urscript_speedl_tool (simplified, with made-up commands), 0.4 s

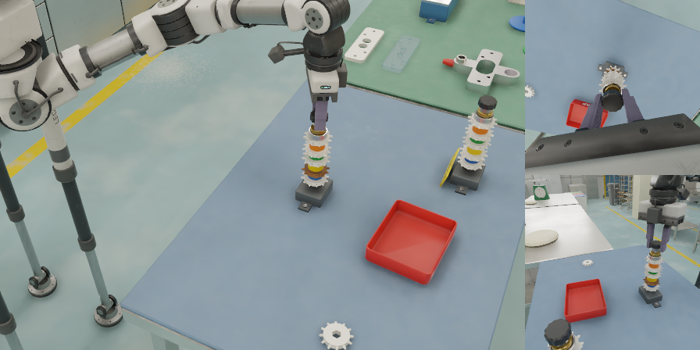R 106 732 996, 0 100 -1, -4 1 100, 33. Camera 936, 0 66 75, 100 0 0

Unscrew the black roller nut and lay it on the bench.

speedl(in_tool([0.000, -0.001, -0.001, 0.00, 0.00, -2.06]), a=5)
rq_move(255)
